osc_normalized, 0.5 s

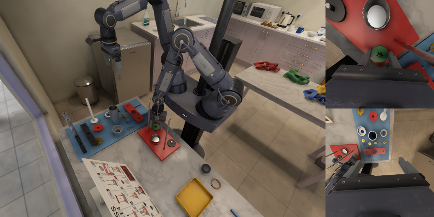R 403 -302 361, 0 0 -100, 0 -100 0, 110. L 296 -53 27, 9 8 -99, 64 -77 0, 49. Base. Camera 713 362 762, -53 -48 -70, -73 67 9

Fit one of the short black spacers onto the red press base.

[0.051, 0.022, -0.042, 0.002, -0.035, 0.000, -0.27, -0.001, -0.004, 0.063, 0.000, 0.000, 0.000, -0.15, 0.000, 0.000, 0.000]
